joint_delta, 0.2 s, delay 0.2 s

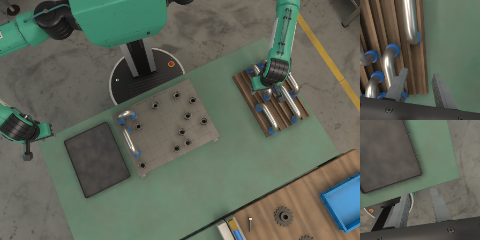R joints 83 85 -80 122 -89 93 -143, 432 -441 1038, -1 0 -100, 0 -100 0, 35. L joints 80 78 -80 110 88 -91 26, 498 453 1015, -1 0 -100, -11 -99 0, 42. Torso joints 674. Base. Camera 771 20 2081, -23 6 -97, 30 95 -1

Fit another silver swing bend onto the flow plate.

R501500500500500501500500 L488536498381499520470500 B500500500
